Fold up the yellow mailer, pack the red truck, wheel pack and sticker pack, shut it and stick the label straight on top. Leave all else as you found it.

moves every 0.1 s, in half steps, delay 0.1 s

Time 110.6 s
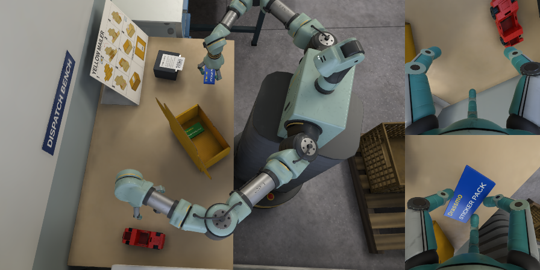C569 R518801443500600500600500493053t500453647i522518639m478518638e563727496 L451767288500600500483500401125t500571647i561465647m439465647e517712263

hold
hold
hold
hold
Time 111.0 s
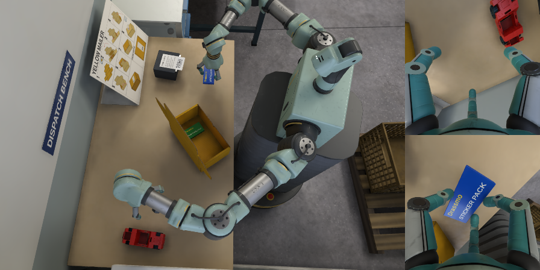C569 R518801443500600500600500493053t500453647i522518639m478518638e563727496 L451767288500600500483500401125t500571647i561465647m439465647e517712263

hold
Ri498491498m502489497 L498524473
L492548444
L491570415
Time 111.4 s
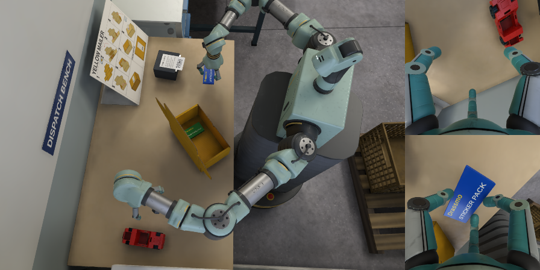C569 R518801444500600500600500493053t500453647i522518639m478518638e563727496 L450768287500600500483500401125t500571647i561465647m439465647e517713263

L489578408
L489580408
L488580410
L488578410
